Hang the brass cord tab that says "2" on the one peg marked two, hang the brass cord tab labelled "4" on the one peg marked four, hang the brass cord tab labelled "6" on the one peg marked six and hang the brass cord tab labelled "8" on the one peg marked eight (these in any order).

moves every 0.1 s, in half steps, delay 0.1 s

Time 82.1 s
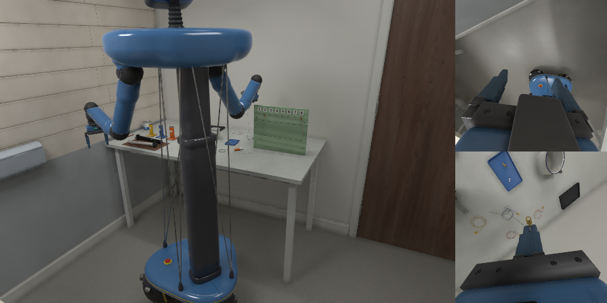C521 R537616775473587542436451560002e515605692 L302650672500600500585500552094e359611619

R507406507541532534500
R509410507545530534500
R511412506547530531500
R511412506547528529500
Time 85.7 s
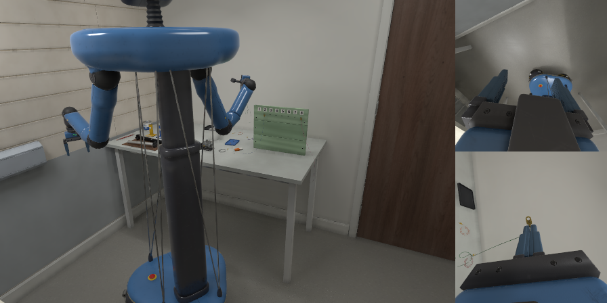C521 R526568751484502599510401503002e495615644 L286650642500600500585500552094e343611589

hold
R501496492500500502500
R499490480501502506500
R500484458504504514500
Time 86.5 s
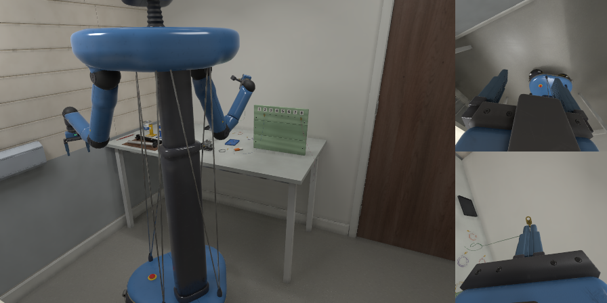C521 R527563733491496600530405499002e491619635 L287650642500600500585500552094e343611589

R520494376504514542500
R533506380503518546500
R546518388504522552500
R564538401504526554500
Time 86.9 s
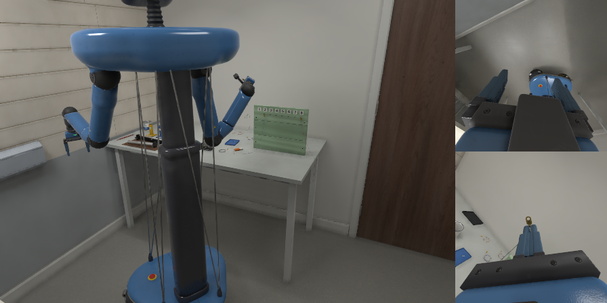C521 R533563706506492600559420490002e481624621 L287650642500600500585500552094e343611589

R579558418502528554500
R582580441500528553500
R579598462497526551500
R574610479495522547500
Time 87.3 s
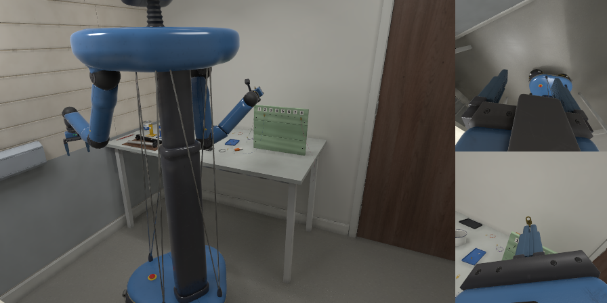C521 R549577690528498596583450475002e471625614 L287650642500600500585500552094e343611589

R566616492494520543500
R561618505496520541500
R561616513496520541500
R556602524498518539500
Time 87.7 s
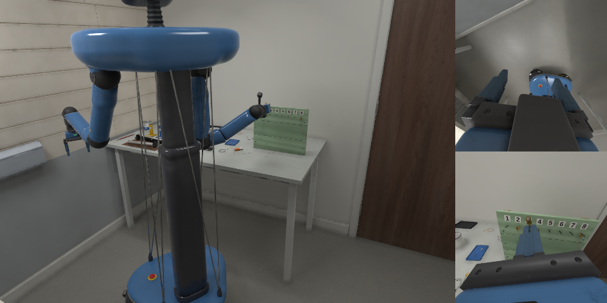C521 R563603689540512591590478463002e468625613 L287650642500600500585500552094e343611589

R550586535499514535500
R536560537500510524500
R523534531498506514500
R511514517
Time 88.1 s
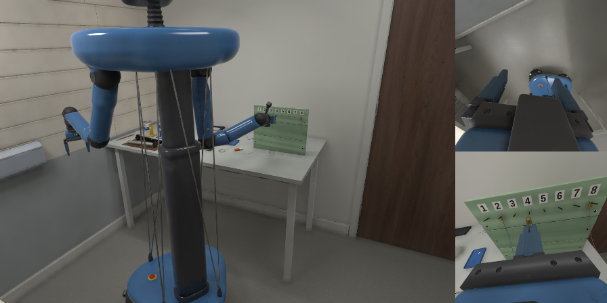C521 R573619696545522587589498455002e474625615 L287650642500600500585500552094e343611589

R503502506500500502500
hold
hold
hold
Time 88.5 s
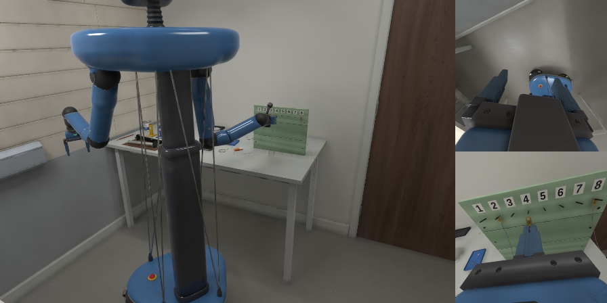C521 R573620698545523587589500454002e476624616 L287650642500600500585500552094e343611589

hold
hold
hold
hold
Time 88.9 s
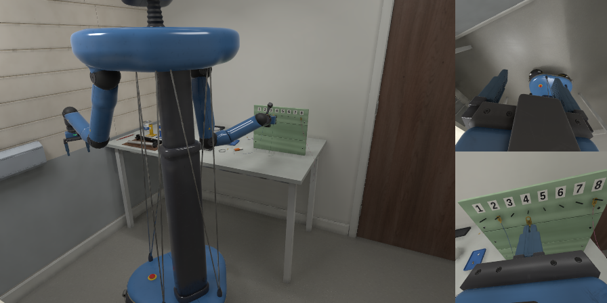C521 R574621698545523587589500454002e476624616 L287650642500600500585500552094e343611589

hold
R503502508
R507506517
R510508525
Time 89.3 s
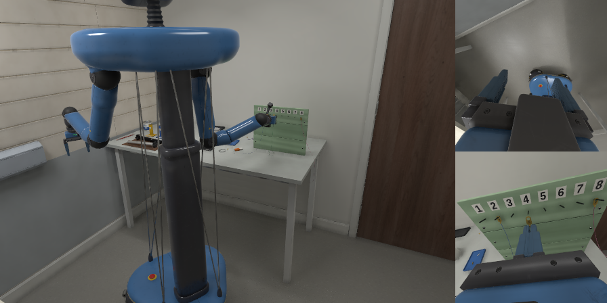C521 R574621699545523587589500454002e476624616 L287650642500600500585500552094e343611589

R512508528
R512506525
R507504519
R506502513
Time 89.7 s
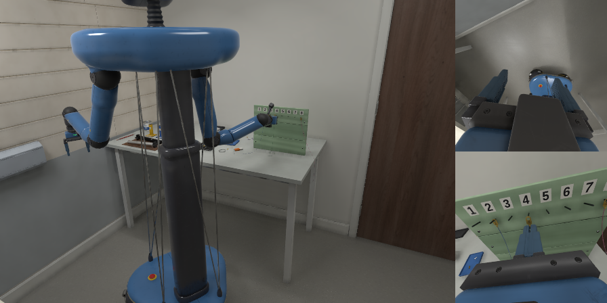C521 R576623704544523587589500454002e479624618 L287650642500600500585500552094e343611589

R508504511
R508504515
R509504517
R508506515
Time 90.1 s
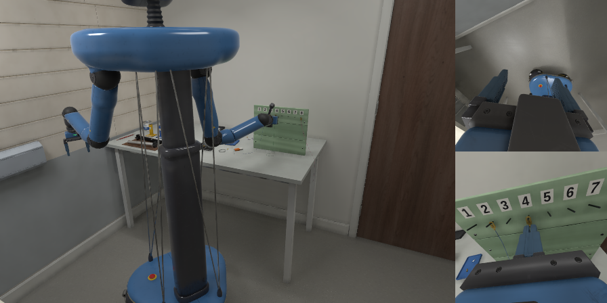C521 R578623708544523587589500454002e482624620 L287650642500600500585500552094e343611589

R506504513
R503502510
R503502504
hold
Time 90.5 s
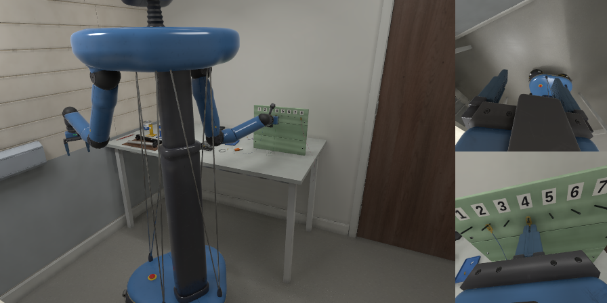C521 R579624710544523587589500454002e484623621 L287650642500600500585500552094e343611589

hold
hold
hold
hold
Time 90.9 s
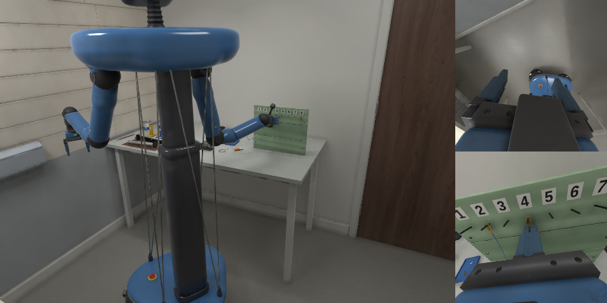C521 R579625710545523587589500454002e484623621 L287650642500600500585500552094e343611589

hold
hold
R500500500500500500514
hold
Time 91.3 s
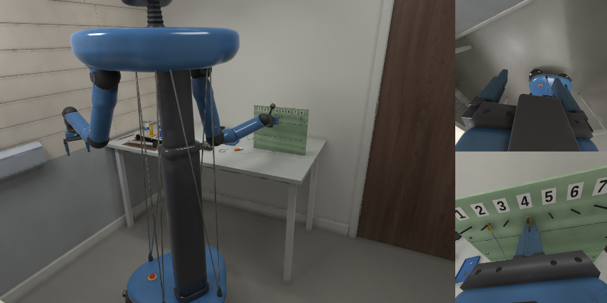C521 R579625710545523587589500454002e484623621 L287650642500600500585500552094e343611589

hold
hold
hold
hold
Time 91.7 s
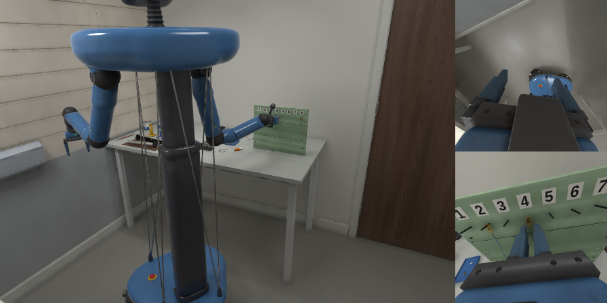C521 R579625710545523587589500454016e484623621 L287650642500600500585500552094e343611589

hold
hold
hold
R497498494
R494496485498502498500
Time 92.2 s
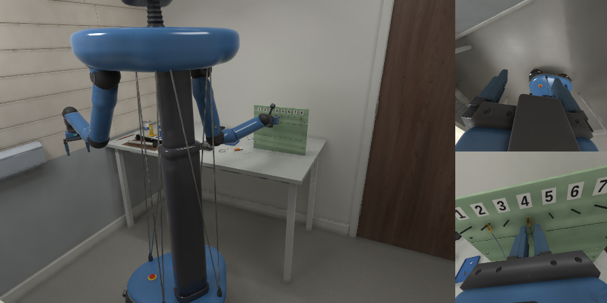C521 R579625710544523587589500454016e484623621 L287650642500600500585500552094e343611589

R483488466495504497500
R473474452493504493500
R475438465490508487500
R483406494487510482500
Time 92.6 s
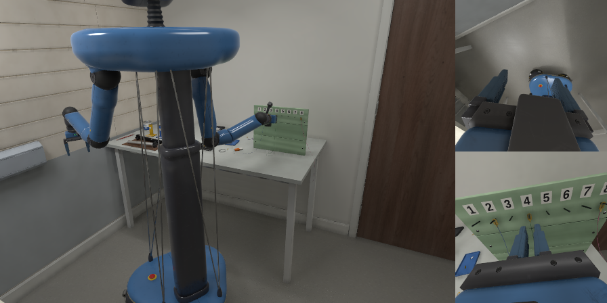C521 R575620702548525584587494452016e478624618 L287650642500600500585500552094e343611589

R494394529487512480500
R506396556489514481500
R512404567489516483500
R512418565490518485500
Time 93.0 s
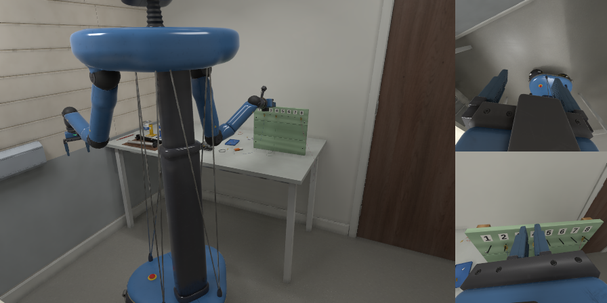C521 R574597710560524576580477445016e482623622 L287650642500600500585500552094e343611589

R509440547492514489500
R504462530495510495500
R502480514497506496500
hold
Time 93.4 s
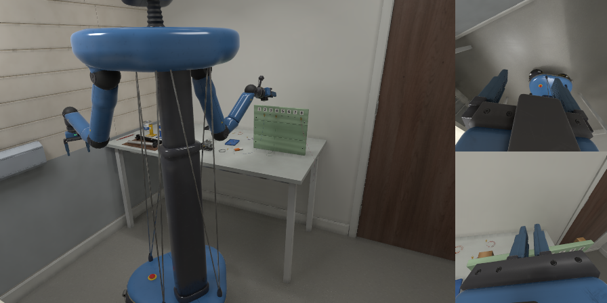C521 R576586720569524569573469439016e490620634 L287650642500600500585500552094e343611589

hold
hold
B502498500
B507493500
R500500502 B514485500
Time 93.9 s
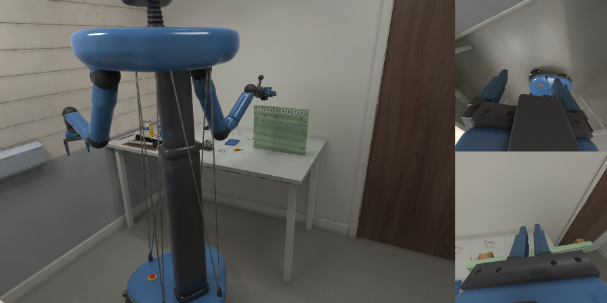C521 R576585720569524569572468438016e491620635 L287650642500600500585500552094e343611590

B520476500
B526470500
B531465500
B534462500
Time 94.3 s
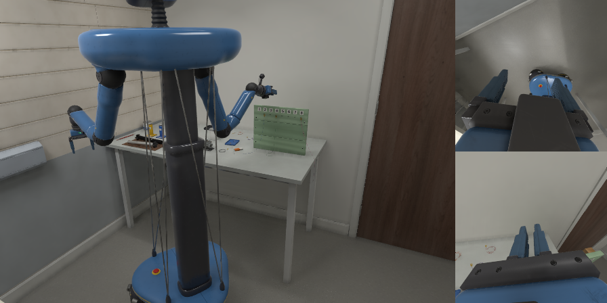C521 R580585732569523569572468438016e494620647 L290650654500600500585500552094e347611602

B534461500
B534462500
B532464500
B528468500
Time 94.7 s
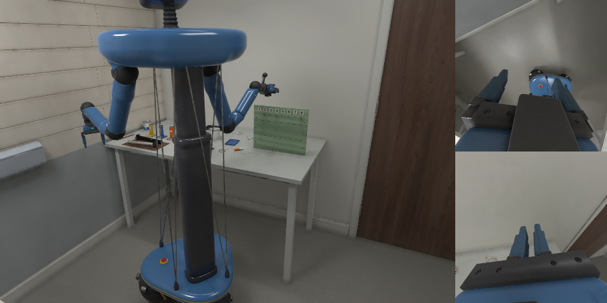C521 R587585754569524569572468438016e501620669 L297650677500600500585500552094e354611624

B523474499
B517481499
B510489500
hold
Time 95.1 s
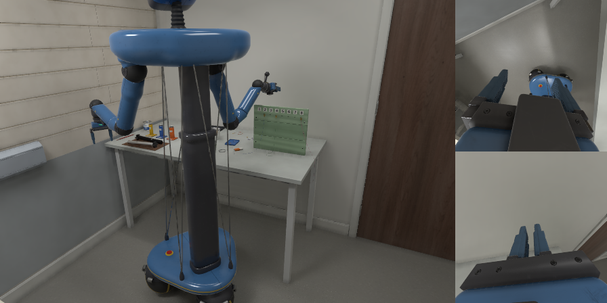C521 R592586770569524568572468438016e506620684 L302650693500600500585500552094e358611639

hold
hold
hold
hold
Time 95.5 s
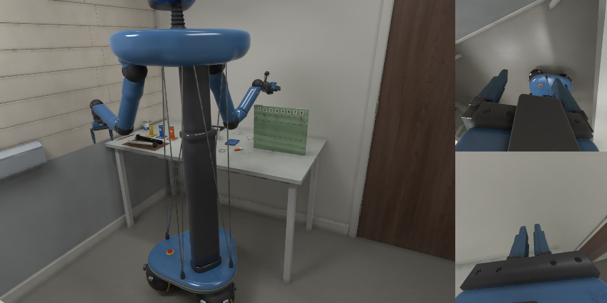C521 R592585770569523569572468438016e506620685 L302650692500600500585500552094e359611640

R499510506496500503500
R491516507493498505500
R478536513483498509500
R463560524472496514500
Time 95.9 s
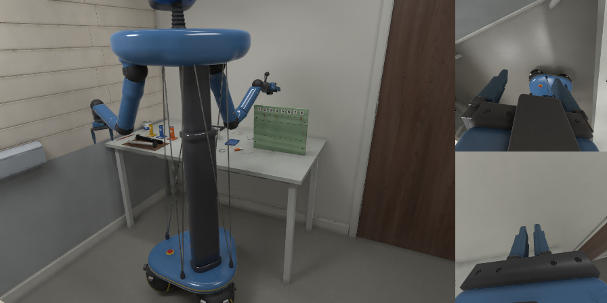C521 R591587771568527568573468440016e506620685 L302650693500600500585500552094e359611640

R448584532461494522500
R439604537453492527500
R433612538448490530500
R432610534446490532500
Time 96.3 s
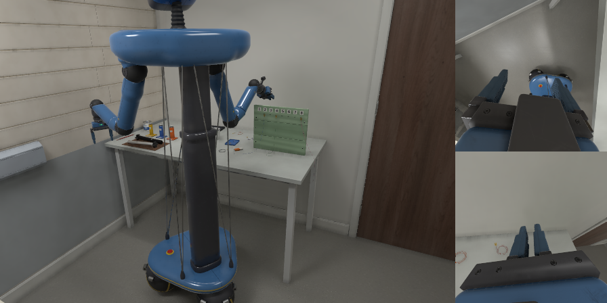C521 R580605778559554560581465452016e505618690 L302650693500600500585500552094e359611640

R429608529448490532500
R429606523448490532500
R430602519450490532500
R432598516452488531500
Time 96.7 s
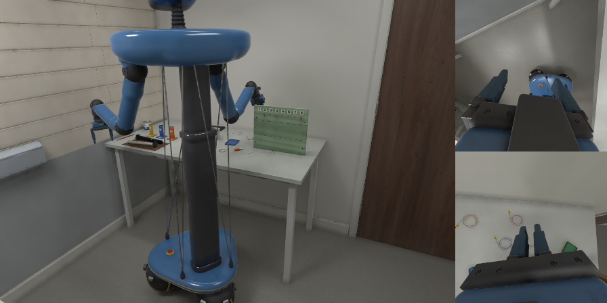C521 R565630785538586534591470472016e507614702 L302650693500600500585500552094e359611640

R435596514458488529500
R443590511463490526500
R446586504469490523500
R450580501473490520500
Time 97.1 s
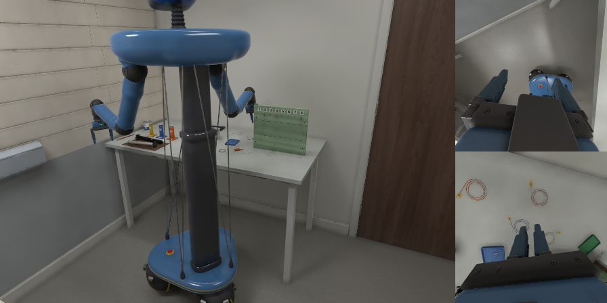C521 R551651788516599505598485488016e508607713 L302650693500600500585500552094e359611640

R457572498478492517500
R463562497484494515500
R473546498490496512500
R484528498495498507500
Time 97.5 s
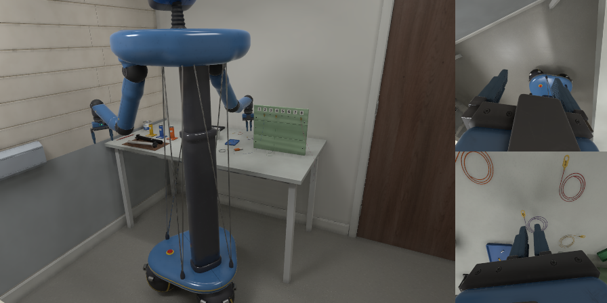C521 R541668788503599488600497496016e509600721 L302650693500600500585500552094e359611640

R492512499
hold
R500500500
hold
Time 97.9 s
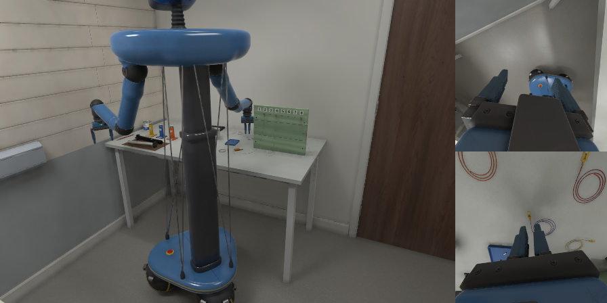C521 R538672788500599486600500497016e509599723 L302650693500600500585500552094e359611640

hold
hold
R502506498
R501516496
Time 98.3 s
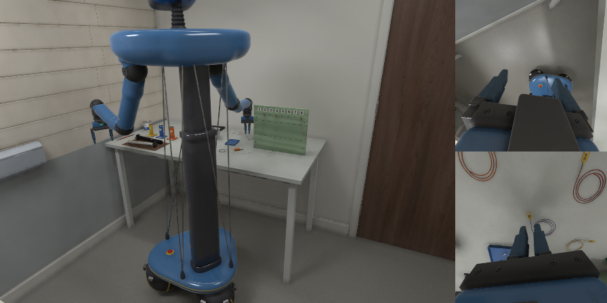C521 R538672788500599486600500497016e509599723 L302650693500600500585500552094e359611640

R499524496500500502500
R499528496500502502500
R502526498
R500520498
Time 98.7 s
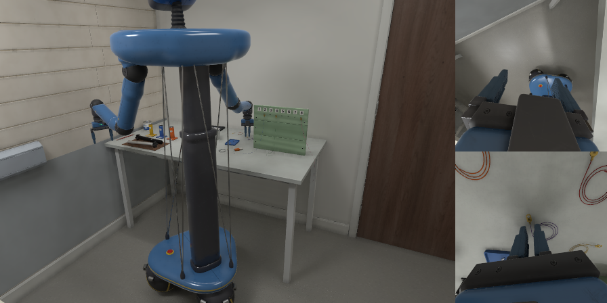C521 R538678787499599486600500496016e510598724 L302650693500600500585500552094e359611640

R500512500
R500506500
hold
hold
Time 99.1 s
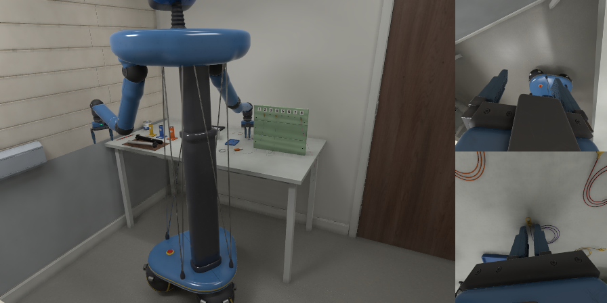C521 R538680787499599486600500496016e510596725 L302650693500600500585500552094e359611640

R500502500500500500484
hold
hold
hold
hold
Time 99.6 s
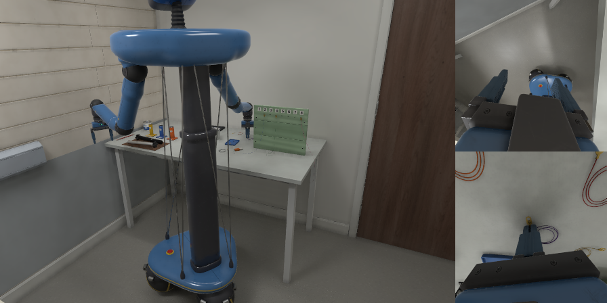C521 R539680787499599486600500496002e510596725 L302650693500600500585500552094e359611640

hold
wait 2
R500498498
R498494500500500502500
R499484504507498505500
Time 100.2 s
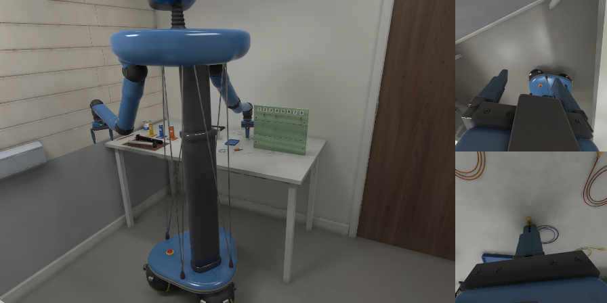C521 R538680787499599486600500496002e510597725 L302650693500600500585500552094e359611640

R499470506511498508500
R495454509518498511500
R495440519526496512500
R492426527534496513500
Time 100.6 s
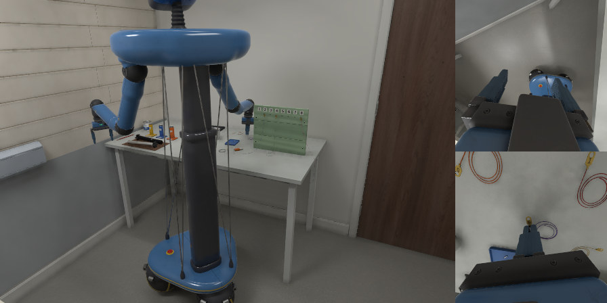C521 R538672789493600497600507498002e510602719 L302650693500600500585500552094e359611640

R491412534542496512500
R487398538548496513500
R486384541553494514500
R484374541554494512500
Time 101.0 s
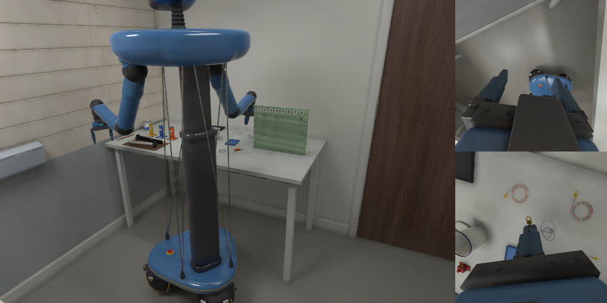C521 R535651797483594530599516505002e509609710 L302650693500600500585500552094e359611640

R484370539556496512500
R483368537558496512500
R485364533558498510500
R482364529556498510500
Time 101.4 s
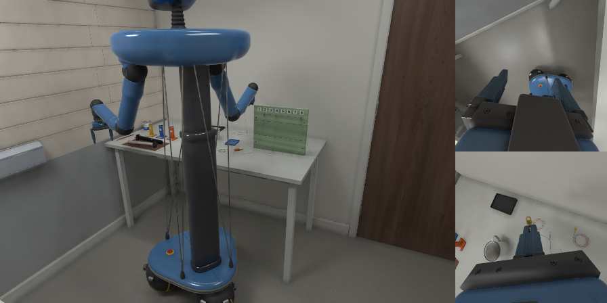C521 R532623805476572565597518516002e509612704 L302650693500600500585500552094e359611640

R482362527556498510500
R481362525556498508500
R481362521556500508500
R482370517552500508500
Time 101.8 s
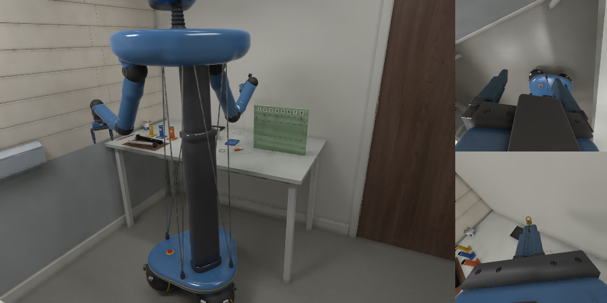C521 R528592810471538588596515525002e509613702 L302650693500600500585500552094e359611640

R484384513548500509500
R487412510535500507500
R491444507523500505500
R497470505512500502500
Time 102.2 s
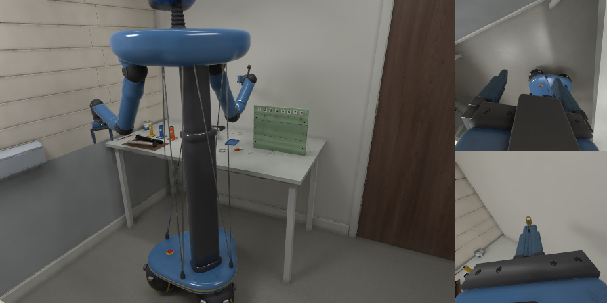C521 R525570813470509595595512529002e509613702 L302650693500600500585500552094e359611640

R500488500
hold
R500500500
hold
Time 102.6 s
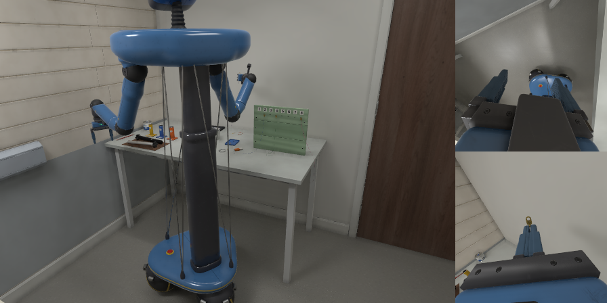C521 R524568813470506595595512529002e509613702 L302650693500600500585500552094e359611640

hold
hold
B497502500
B490506500
